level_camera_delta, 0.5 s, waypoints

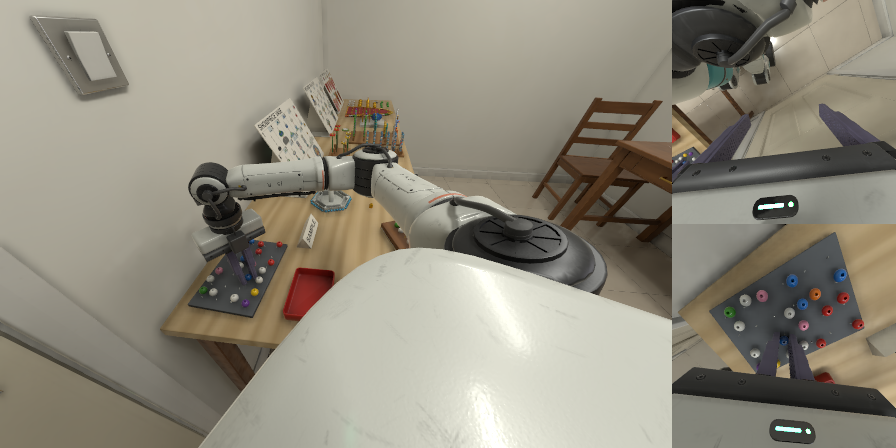R -221 463 360, 0 100 0, 73 0 68, 17. L -251 197 -269, 0 100 0, -50 0 -87, 128. Base. Head -60 39. Camera 487, 0 63 77, 100 0 0

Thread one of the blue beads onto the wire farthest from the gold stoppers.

R511455502500500500498 L500500500 B500500500
